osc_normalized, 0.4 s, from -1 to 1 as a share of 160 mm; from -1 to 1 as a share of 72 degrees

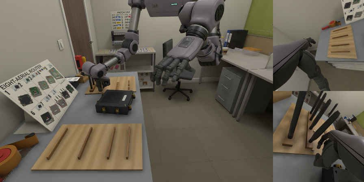R 352 -319 896, -1 1 -100, -96 -27 0, 7, tips 15 30 109, 22 61 110, 5 43 74, -11 40 66, -27 38 60. L 470 279 1171, 0 0 -100, -96 26 0, 96, tips 15 37 107, 29 -132 104, 5 -133 105, -19 -133 101, -45 -125 82. Base. Camera 893 470 1366, -67 -58 -47, -64 77 -3

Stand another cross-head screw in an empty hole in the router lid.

[-0.046, -0.045, -0.036, -0.008, -0.003, -0.024, 0.90, 0.001, 0.021, -0.006, 0.003, -0.018, -0.006, 0.000, 0.000, -0.015, 0.000, -0.001, -0.010, 0.000, -0.001, -0.010, 0.000, 0.000, 0.000, 0.000, 0.000, 0.000, -1.00, 0.000, 0.000, 0.000, 0.000, 0.000, 0.000, 0.000, 0.000, 0.000, 0.000, 0.000, 0.000, 0.000, 0.000, 0.000, 0.000, 0.000, 0.000]
